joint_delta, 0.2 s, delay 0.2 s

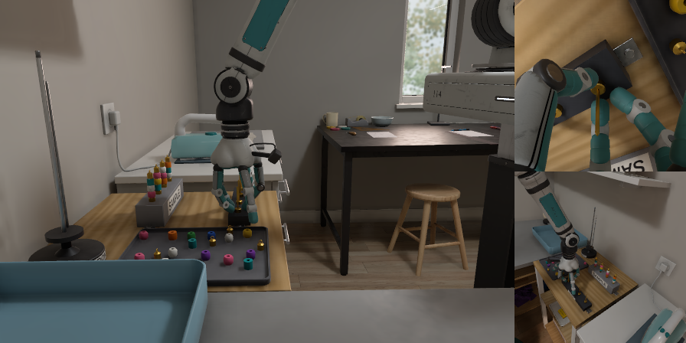R joints 15 47 103 0 29 -9, 562 -135 39, 0 0 -100, 99 -11 0, 18, tips 0 -17 146, 101 -33 138, 11 14 146, -10 14 146, -103 -33 137. Torso joints 748. Base. Camera 632 669 313, -14 -96 -24, -99 15 -2

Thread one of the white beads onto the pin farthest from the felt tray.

R438478449498574754503t500499501i512497492m501502501r500501501l491497493 B500500500
